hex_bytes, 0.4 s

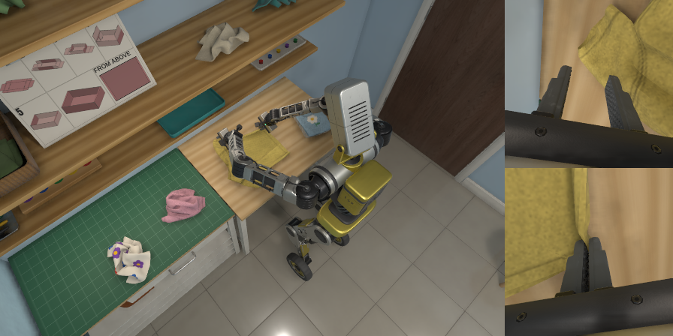R 14 1517 1155, -36 89 29, -58 -45 68, 3. L -214 1466 1030, -45 78 44, 50 63 -59, 39. Base. Camera 2303, -2 86 50, 100 3 0

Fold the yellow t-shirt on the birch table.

800800800800800800FF67C18CB50169789E9F397F800800800
